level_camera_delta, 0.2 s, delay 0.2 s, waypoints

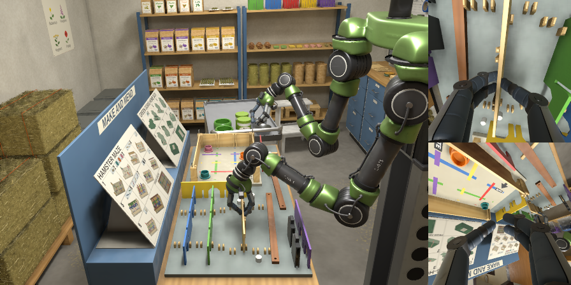R 174 592 1574, -47 73 -50, 67 -8 -74, 12, tips 0 -15 145, 12 14 147, -12 14 147. L 73 752 1071, 11 99 -1, -99 11 5, 0, tips 0 8 144, 12 -8 146, -12 -8 146. Base. Camera 1710, -2 40 91, 100 4 0

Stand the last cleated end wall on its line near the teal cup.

R500499500500500500499t500500499i500500500m500499499 L500456500501498500500t500468478i500527484m500528484 B500500500
